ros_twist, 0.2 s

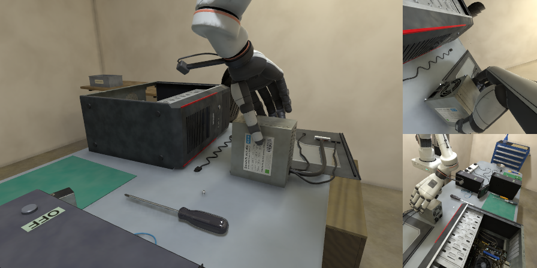R 527 464 128, 4 -37 -93, 100 8 1, 105, tips 22 5 177, 30 130 178, 6 132 178, -18 132 173, -40 135 152. Camera -50 318 314, 82 46 -33, 49 -87 -1

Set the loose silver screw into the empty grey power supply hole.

twist: {linear: {x: 0.000, y: 0.000, z: 0.000}, angular: {x: 0.00, y: 0.00, z: 0.00}}
gripper: {position: 0.097}
thumb: {thumb_x: 0.000, thumb_y: -0.011, thumb_z: -0.005}
index: {index_x: 0.000, index_y: -0.013, index_z: 0.000}
middle: {middle_x: 0.000, middle_y: -0.022, middle_z: 0.000}
ring: {ring_x: 0.000, ring_y: -0.013, ring_z: 0.000}
little: {little_x: 0.000, little_y: -0.014, little_z: 0.006}
